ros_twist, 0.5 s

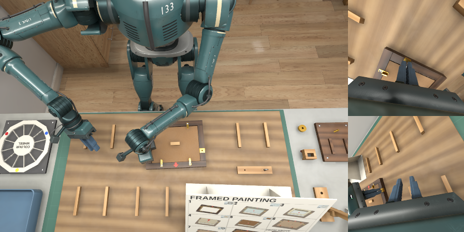R 471 -257 105, 52 31 -80, -13 -89 -43, 20. L 479 -46 49, 0 0 -100, -96 -29 0, 3. Base. Camera 642 111 923, -35 -5 -94, -1 100 -5

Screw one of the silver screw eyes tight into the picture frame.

right_twist: {linear: {x: 0.000, y: 0.000, z: 0.000}, angular: {x: 0.00, y: 0.00, z: 0.00}}
right_gripper: {position: 0.020}
left_twist: {linear: {x: 0.000, y: 0.000, z: -0.002}, angular: {x: 0.00, y: 0.00, z: -1.14}}
left_gripper: {position: 0.000}
cmd_vel: {linear: {x: 0.000, y: 0.000}, angular: {z: 0.000}}
